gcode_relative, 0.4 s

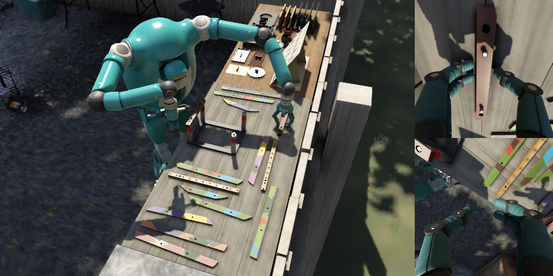R 420 -185 952, 0 1 -100, 96 -29 0, 32, tips 0 -25 145, 12 24 146, -12 24 146. L 511 440 739, -1 0 -100, -82 -58 1, 32, tips 0 25 145, 12 -24 146, -12 -24 146. Base. Camera 1601 -770 2134, -61 40 -69, 56 82 -2

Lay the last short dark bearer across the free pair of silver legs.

T1 G91 G1 X0.0 Y0.0 Z0.0 A0.0 B0.0 C0.0 S32.8
T2 G91 G1 X-0.2 Y-0.5 Z-0.9 A0.0 B0.0 C0.0 S22.6
T2 M100 (thumb) 0.0 -5.6 0.7
T2 M100 (index) 0.0 4.9 -0.2
T2 M100 (middle) 0.0 4.6 -0.1
